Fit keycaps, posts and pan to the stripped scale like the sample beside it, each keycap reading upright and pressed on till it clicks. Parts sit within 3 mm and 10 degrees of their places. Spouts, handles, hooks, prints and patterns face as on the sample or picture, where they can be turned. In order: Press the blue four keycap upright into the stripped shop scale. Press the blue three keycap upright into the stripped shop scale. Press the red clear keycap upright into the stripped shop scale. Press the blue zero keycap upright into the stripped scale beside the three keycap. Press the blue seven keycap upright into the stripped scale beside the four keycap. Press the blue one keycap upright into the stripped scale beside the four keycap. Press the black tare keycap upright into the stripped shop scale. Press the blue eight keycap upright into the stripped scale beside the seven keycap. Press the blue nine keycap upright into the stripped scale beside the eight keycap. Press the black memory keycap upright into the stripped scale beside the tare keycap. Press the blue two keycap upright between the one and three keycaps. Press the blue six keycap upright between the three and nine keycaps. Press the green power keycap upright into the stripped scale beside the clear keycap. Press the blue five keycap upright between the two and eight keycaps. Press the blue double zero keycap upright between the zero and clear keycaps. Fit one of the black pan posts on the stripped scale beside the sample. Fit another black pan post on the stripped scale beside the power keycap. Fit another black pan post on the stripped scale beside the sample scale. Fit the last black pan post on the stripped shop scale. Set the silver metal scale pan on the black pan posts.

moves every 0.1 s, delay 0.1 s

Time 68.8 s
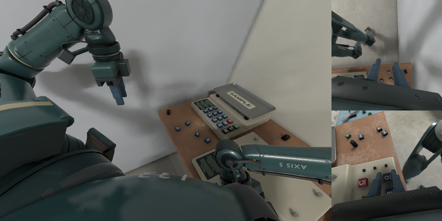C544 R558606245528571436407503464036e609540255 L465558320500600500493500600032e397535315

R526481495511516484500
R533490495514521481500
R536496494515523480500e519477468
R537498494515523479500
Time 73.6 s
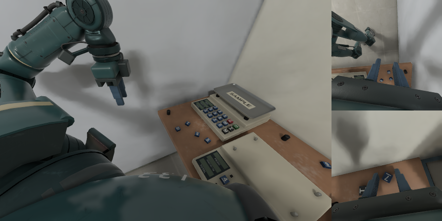C544 R708622222553582523539500408041e624542172 L465558320500600500493500600032e397535314

hold
hold
R500500500500500500469
hold
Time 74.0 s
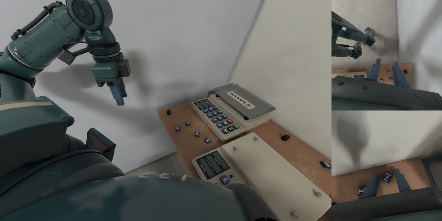C544 R708623222553582522539500408036e624542173 L465558320500600500493500600032e397535314

hold
hold
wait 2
R498493501499499500500
R494485503496496500500
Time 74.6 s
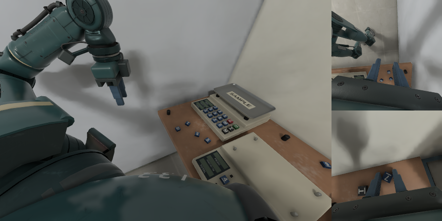C544 R708623222553582522539500408030e624542172 L465558320500600500493500600032e397535314

R482482507489488501500
R471482512483480501500
R465483515480476502500
R462486516479474503500
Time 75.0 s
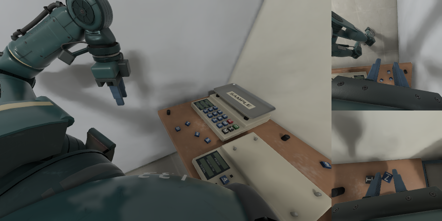C544 R699615226548586518559483421030e622541167 L465558320500600500493500600032e397535314

R461489516480472504500
R461490516480471504500
R461491517481471505500
R461492518482471506500
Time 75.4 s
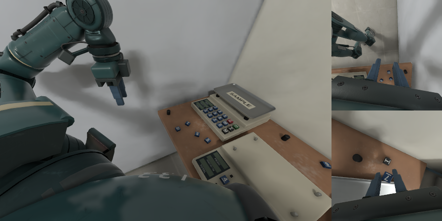C544 R681609233538592508586468461030e622540167 L465558320500600500493500600032e397535315

R461493517482470507500
R461493516483470507500
R461493516485470508500
R462493517486470509500
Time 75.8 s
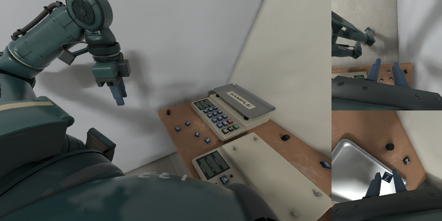C544 R664606240527596498596473512030e624539172 L465558320500600500493500600032e397535314

R462494517486470510500
R461495516487469511500
R461495516488469511500e506491523
R461495516489470512500
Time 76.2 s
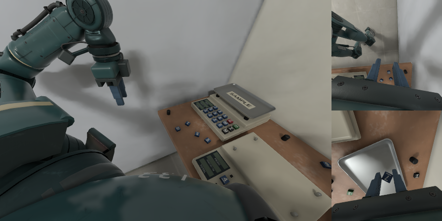C544 R647603247516598488581494558030e627536182 L465558320500600500493500600032e397535315

R461494516490470513500
R462495516491469514500
R462496516492469514500
R461496516493470515500
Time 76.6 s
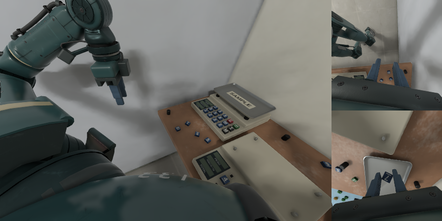C544 R628600255503597476538521590030e629533194 L465557320500600500493500600032e397535315

R461496517494470516500e501493532
R462497517495470517500
R462497516496470517500
R461498516496471518500
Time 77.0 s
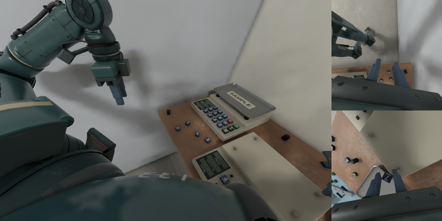C544 R610598262492594467487532594030e629531208 L465557320500600500493500600032e397535315

R461499516497471519500
R462499516498471520500
R462500516499472521500
R462501516500473521500
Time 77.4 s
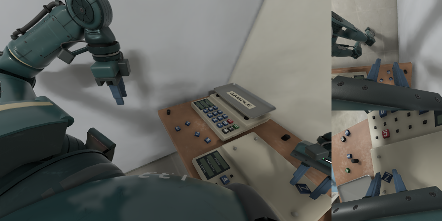C544 R595598268483589458445526579030e627535223 L465557320500600500493500600032e397535315

R464504515501475520500e491509529
R467506513501478519500
R477508510501484514500
R487509506501491508500
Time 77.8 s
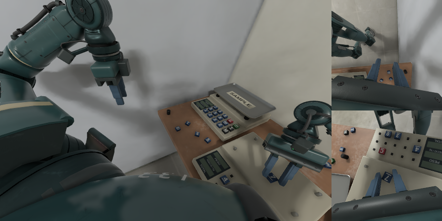C544 R580600274473583450415505553030e623539234 L465557320500600500493500600032e397535315

R494506502501496504500
R498502500501499501500
hold
R501500500
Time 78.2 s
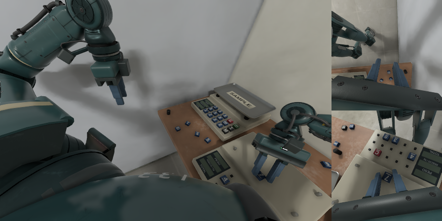C544 R577602275472582450412500548030e622541235 L465557320500600500493500600032e397535315

hold
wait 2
R500504500
R500508501
R500508501
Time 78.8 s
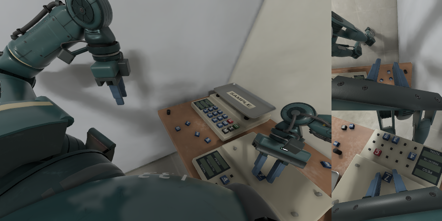C544 R578603275472582450413500549030e622542235 L465557320500600500493500600032e397535315

R500507500
R500505499
R500504500
R500502500
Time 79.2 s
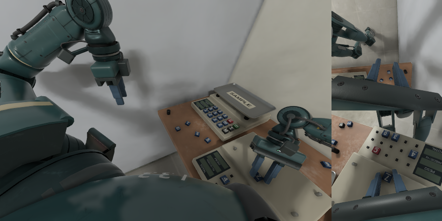C544 R578606275472582450413500549030e622543236 L465557320500600500493500600032e397535315

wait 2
R500501500
R500500500500500500510
R501500500500500500507
hold
R500500500
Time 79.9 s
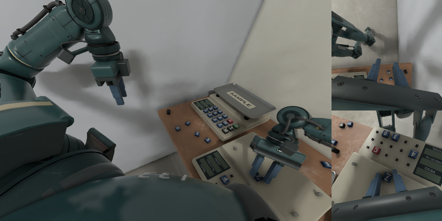C544 R578605275472581449413500548030e622543236 L465557320500600500493500600032e397535315

hold
hold
R500499500
R500494500
R500488500501501499500
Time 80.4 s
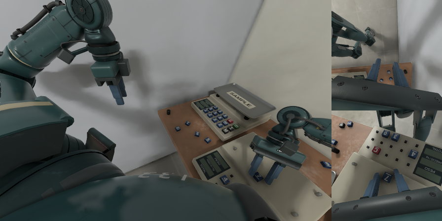C544 R578605275472582449413500548037e622542236 L465557320500600500493500600032e397535315

R500486500503505495500
R500488501506510490495
R500494502510516484500
R501500502514521481500e506481482
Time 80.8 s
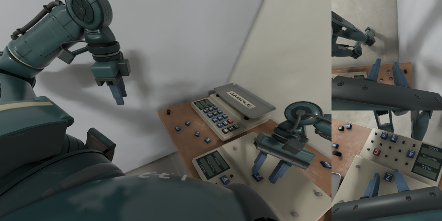C544 R578600276477588458419506558032e624537231 L465557320500600500493500600032e397535315

R501502502516524481500
R502502502516524483500
R501503502515521487500
R501503502513518491500
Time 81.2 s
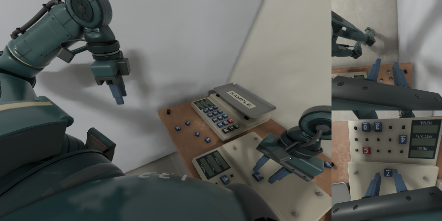C544 R578600276493599487446507584032e626531223 L465557320500600500493500600032e398535315

R501502501509513494500
R500501500505507497500
R500501500502503499500
hold
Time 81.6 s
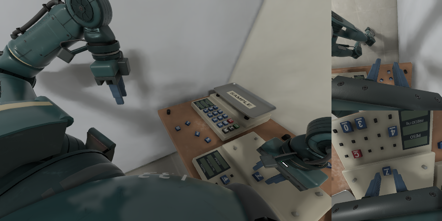C544 R578601277500600500461500592032e627531221 L465557320500600500493500600032e398535315

hold
R500500500500500500500
R500501500
R500504500
R501508500
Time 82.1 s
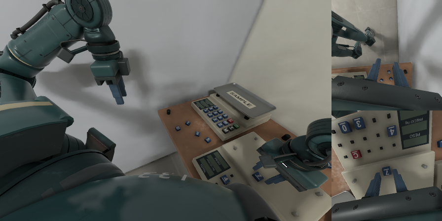C544 R578602277500600500461500592032e627531221 L465557320500600500493500600032e398535315

R501511500
R500511500
R500509500
R500506501
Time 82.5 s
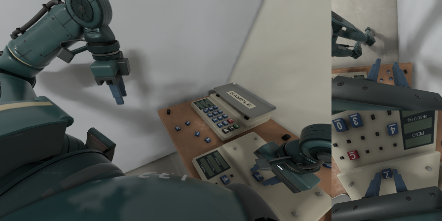C544 R579606277500600500461500592032e627533222 L465557320500600500493500600032e398535315

hold
R500501500
R500500499500500499479
hold
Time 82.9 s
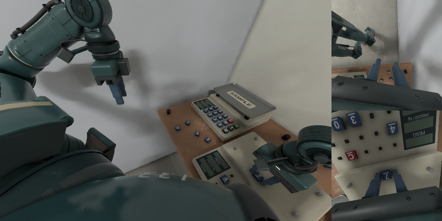C544 R579607277500600500461500592027e627534222 L465557320500600500493500600032e398535315

hold
hold
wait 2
R499495501
R496491501
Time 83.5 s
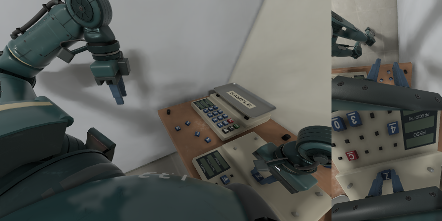C544 R579607277500600500461500592022e627533222 L465557320500600500493500600032e398535315

R483494502
R470499504
R465505505500500501500
R468510505
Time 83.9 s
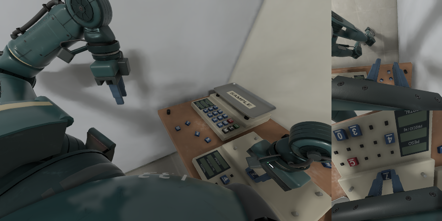C544 R568606278500600500461500592022e624533231 L465557320500600500493500600032e398535315

R478511503
R488508502
R495505501
hold
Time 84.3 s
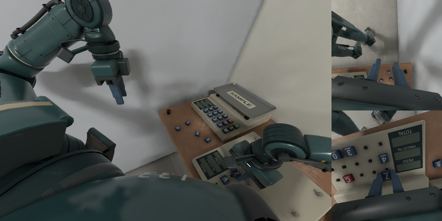C544 R561609279500600500461500592022e621536237 L465557320500600500493500600032e398535315

hold
hold
hold
R500503500
R500506500
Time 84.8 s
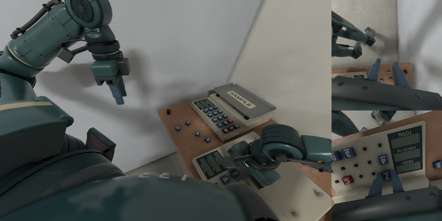C544 R561610279500600500461500592022e621536237 L465557320500600500493500600032e398535315

R499506499e498500503
R499505500
R500505500
R500507500
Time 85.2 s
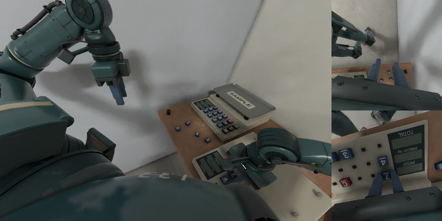C544 R561613279500600500461500592022e621537238 L465558320500600500493500600032e397535315

R500508500
R500510500
R501512500
R501514500
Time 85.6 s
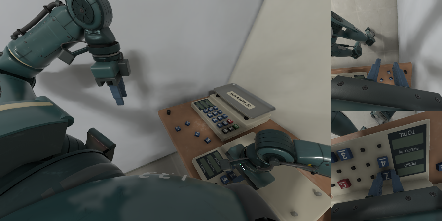C544 R561614280500600500461500592022e621538239 L465558320500600500493500600032e398535315

R501515500
R501514500
R501507500
R501501500
R501499500
hold
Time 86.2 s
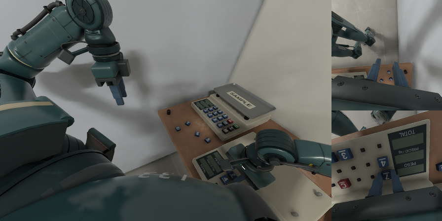C544 R561613279500600500461500592022e621538238 L465558320500600500493500600032e397535315

hold
hold
R501499500500500500510
R501499500500500500504
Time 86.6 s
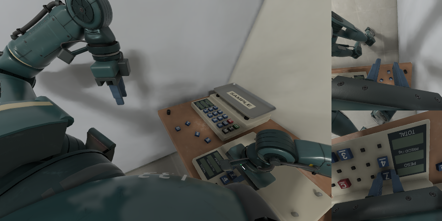C544 R561614279500600500461500592023e621538238 L465557320500600500493500600032e397535315

hold
hold
R499499500
R499495501
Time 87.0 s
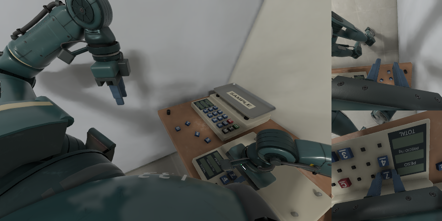C544 R561613279500600500461500592026e621538238 L465557320500600500493500600032e397535315

R499490504500501500505
R494490514501506501500
R489493525502512502500
R486498533502515503500
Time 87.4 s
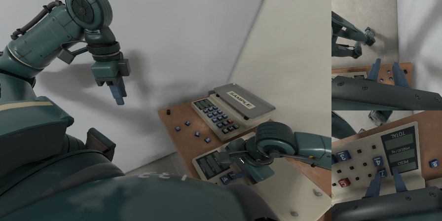C544 R558609285498600502470498595031e619536242 L465557320500600500493500600032e397535315

R484500539502517504500
R484501541502518504500
R483502541502518504500e483505523
R483504540502518505500e481505523
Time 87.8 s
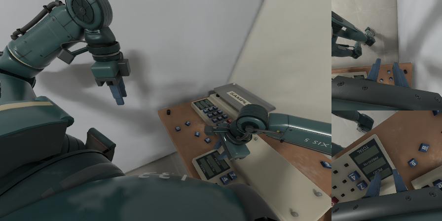C544 R551610303493600505497495600031e611539253 L465558320500600500493500600032e397535315

R484504540502519505500
R484504540502518505500
R483504541502518505500
R483505541501518505500
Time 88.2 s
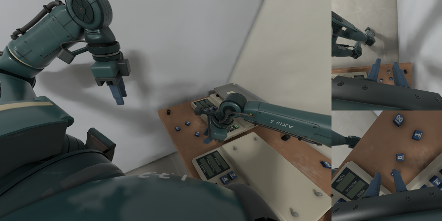C544 R542612323487599510529494595031e601543262 L465557320500600500493500600032e397535315

R484506540501518505500
R484507540501518505500
R484507540501517506500
R486508536500515505500
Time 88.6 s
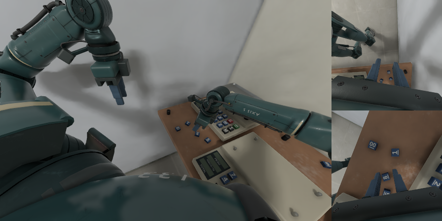C544 R535615341482597514554498584031e588548270 L465557320500600500493500600032e397535315

R489508530500513504500
R492507521501509503500
R495507512501506502500
hold
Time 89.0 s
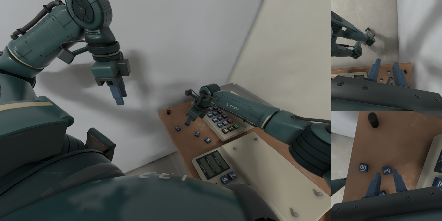C544 R532618348480597516564500577031e578552274 L465557320500600500493500600032e397535315

R500501501
hold
hold
R499504500
R498508500
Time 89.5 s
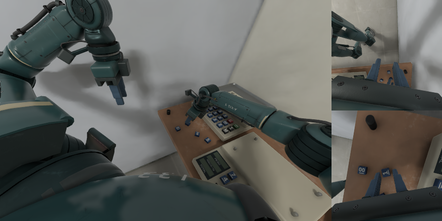C544 R532619349480597517564500577031e577552274 L465557320500600500493500600032e397535315

R498511500
R499511500500499500500
R499509499
R500506499
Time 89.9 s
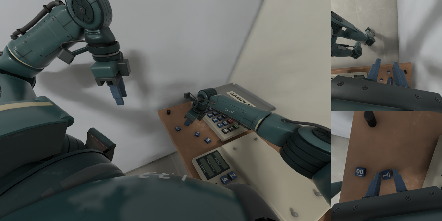C544 R531623349480597516564500577031e576555274 L465557320500600500493500600032e397535315

R500503500
hold
hold
R500499500500500500479
hold
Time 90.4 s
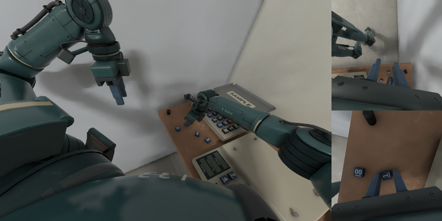C544 R531624349480597516564500577028e576555274 L465557320500600500493500600032e397535315

R500500500
hold
hold
hold
R500493499500499500500
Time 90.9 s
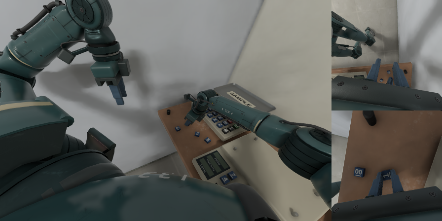C544 R531624349480597516564500577021e576555274 L465557320500600500493500600032e397535315

R500486496500496499500
R502482486500487496500
R505481476501477494500
R506484470500470493500
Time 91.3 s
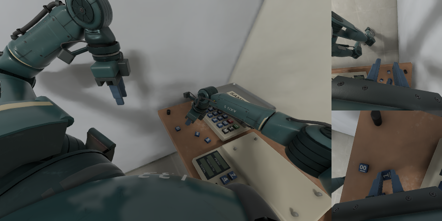C544 R532618344482597514552497586021e582550273 L465557320500600500493500600032e397535315

R506487467500467492500
R505490465499466493500
R506492465498465494500
R506494466498465494500
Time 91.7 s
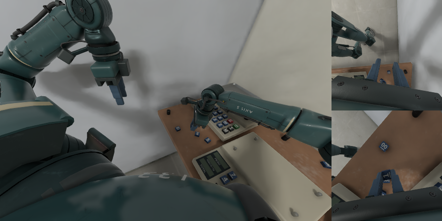C544 R534612330487599507503494600021e591545269 L465557320500600500493500600032e397535315

R506495465498466495500
R506495465497466496500
R506496466497465496500
R506497466496465497500
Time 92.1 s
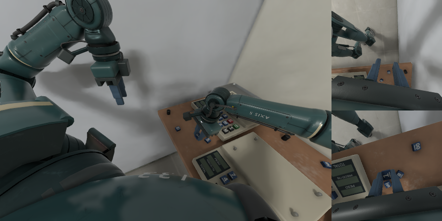C544 R537610314493600499452498588021e597542265 L465557320500600500493500600032e397535315

R506497466495466497500
R506497466495466498500
R506498466495465499500e508493493
R506498466494465500500
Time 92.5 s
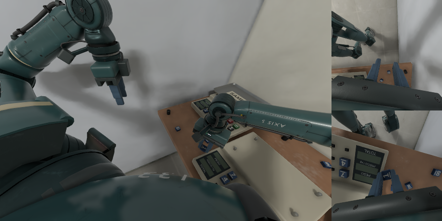C544 R540608297500599489410505544021e601539262 L465557320500600500493500600032e397535315

R506498466494466501500
R506500465493466502500
R506501466492467502500
R505502469493469502500
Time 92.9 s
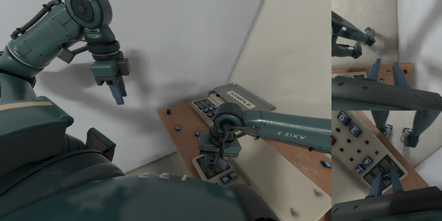C544 R543607284505598482400505499021e605538258 L465557320500600500493500600032e397535315

R504503473494473502500
R503504480495481502500
R502504488496488501500
R501503495
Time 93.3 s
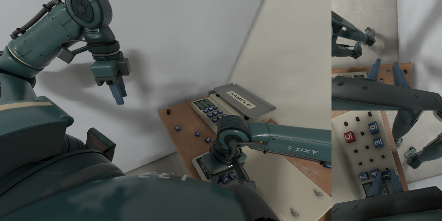C544 R545609273510597477407501464021e607540257 L465557320500600500493500600032e397535315

R500501499
R500500500500500500500
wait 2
R500502500
R500504500
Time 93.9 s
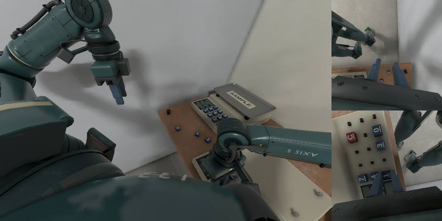C544 R545610272510596476408500461021e607540257 L465557320500600500493500600032e397535315

R500505500
R500505500
R500506500
R500506500
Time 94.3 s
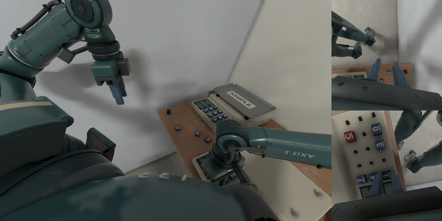C544 R545612272510596476408500461021e607542257 L465557320500600500493500600032e397535315

R500507500
R501510500
R501512500
R501514500
